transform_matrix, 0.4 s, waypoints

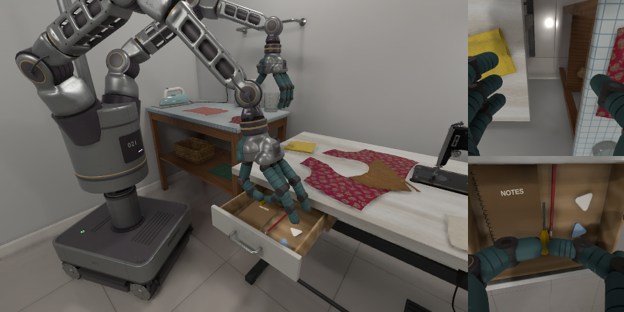R 880 -247 97, 18 -10 -98, 87 -45 21, 5, tips 0 -20 208, 37 125 231, 0 14 210, -37 125 231. L 820 335 335, 0 0 -100, -89 45 0, 139, tips 0 86 232, 37 -82 235, 0 -82 235, -37 -82 235. Camera 943 -834 514, -25 88 -39, 96 27 -2
right matrix: 0.459 0.869 0.185 0.880 0.888 -0.449 -0.096 -0.247 0.000 0.208 -0.978 0.097; gripper: 0.005; thumb: 0.000 -0.020 0.208; index: 0.037 0.125 0.231; middle: 0.000 0.014 0.210; ring: -0.037 0.125 0.231
left matrix: -0.454 -0.891 0.004 0.820 -0.891 0.454 -0.001 0.335 -0.001 -0.004 -1.000 0.335; gripper: 0.139; thumb: 0.000 0.086 0.232; index: 0.037 -0.082 0.235; middle: 0.000 -0.082 0.235; ring: -0.037 -0.082 0.235

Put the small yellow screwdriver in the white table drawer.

right matrix: 0.459 0.865 0.201 0.882 0.888 -0.447 -0.105 -0.248 -0.001 0.226 -0.974 0.043; gripper: 0.000; thumb: 0.000 -0.016 0.206; index: 0.037 0.125 0.232; middle: 0.000 0.007 0.207; ring: -0.037 0.125 0.232
left matrix: -0.449 -0.894 0.004 0.820 -0.894 0.449 0.001 0.335 -0.003 -0.003 -1.000 0.334; index: 0.037 -0.083 0.235; middle: 0.000 -0.083 0.235; ring: -0.037 -0.083 0.235
